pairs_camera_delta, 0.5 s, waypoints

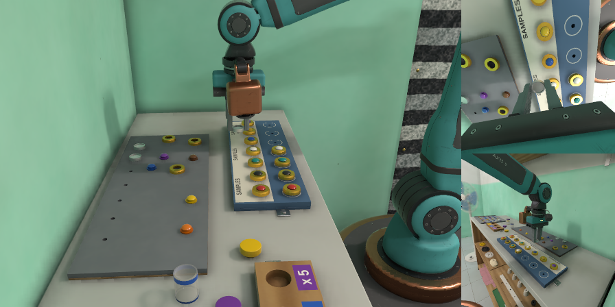R 17 -66 947, 0 91 41, 100 -3 5, 26. Camera 414, -2 -91 -42

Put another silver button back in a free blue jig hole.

position x=+90 y=-2 z=+40 rotation rx=+0.4 ry=+1.6 rz=+0.0 grip=-26
